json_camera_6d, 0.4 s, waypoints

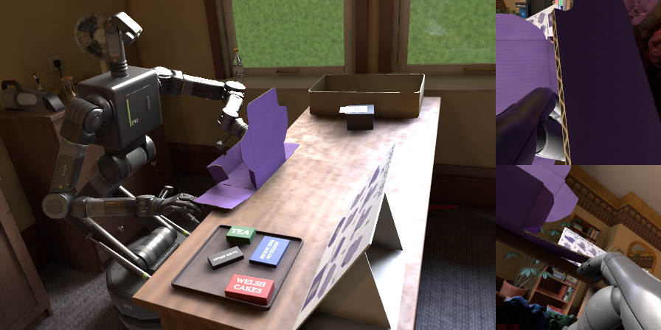R -165 168 1364, 86 50 -12, 29 -66 -70, 88, tips 15 -5 125, 21 98 126, 4 98 125, -13 99 122, -28 99 105. L 85 -36 1509, 85 48 24, -7 -34 94, 0, tips 13 -41 123, 21 -53 126, 3 -53 124, -12 -53 121, -27 -49 109. Base. Camera 1446, -12 -89 -43
{"right": {"position": [-0.165, 0.168, 1.364], "rotation": [0.428, -0.562, 0.708, 0.291, -0.656, -0.697], "gripper": 0.088, "thumb": [0.015, -0.005, 0.125], "index": [0.021, 0.098, 0.126], "middle": [0.004, 0.098, 0.125], "ring": [-0.013, 0.099, 0.122], "little": [-0.028, 0.099, 0.105]}, "left": {"position": [0.085, -0.036, 1.509], "rotation": [-0.527, 0.812, 0.251, -0.073, -0.337, 0.939], "gripper": 0.000, "thumb": [0.013, -0.041, 0.123], "index": [0.021, -0.053, 0.126], "middle": [0.003, -0.053, 0.124], "ring": [-0.012, -0.053, 0.121], "little": [-0.027, -0.049, 0.109]}, "base": [0.000, 0.000, 0.000]}

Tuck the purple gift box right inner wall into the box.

{"right": {"position": [-0.167, 0.123, 1.346], "rotation": [0.383, -0.621, 0.684, 0.331, -0.599, -0.729], "gripper": 0.088, "thumb": [0.015, -0.004, 0.125], "index": [0.021, 0.098, 0.126], "middle": [0.004, 0.098, 0.125], "ring": [-0.013, 0.099, 0.122], "little": [-0.027, 0.099, 0.105]}, "left": {"position": [0.085, -0.027, 1.515], "rotation": [-0.541, 0.801, 0.255, -0.073, -0.347, 0.935], "gripper": 0.000, "thumb": [0.019, -0.076, 0.104], "index": [0.019, -0.028, 0.114], "middle": [0.004, -0.044, 0.120], "ring": [-0.012, -0.049, 0.119], "little": [-0.028, -0.049, 0.109]}, "base": [0.000, 0.000, 0.000]}
